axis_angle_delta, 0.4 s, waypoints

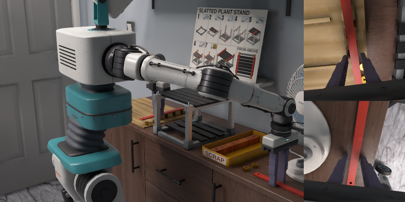R 446 -524 14, 0 1 -100, -100 -9 0, 36. L 458 246 47, 0 0 -100, 13 -99 0, 35. Base. Camera -528 -1361 642, 49 83 -27, 86 -51 -2

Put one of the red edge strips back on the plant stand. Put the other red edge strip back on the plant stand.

right position: 0.0 0.0 0.1; rotation: -0.56 -0.80 0.20 0.1; gripper: 0.0
left position: 0.0 -0.1 0.0; rotation: -0.46 -0.83 -0.30 0.2; gripper: 0.0
base: 0.0 0.0 0.0
